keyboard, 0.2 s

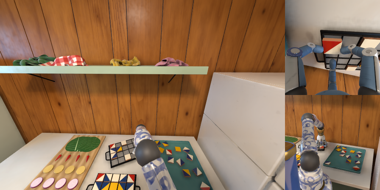R -31 721 634, -8 97 21, -99 -10 8, 40, tips 0 -34 134, 25 16 134, -18 11 130. Base. Camera 767, 0 35 94, 100 0 0

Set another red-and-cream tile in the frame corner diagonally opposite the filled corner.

> f8 e1 l1 x15
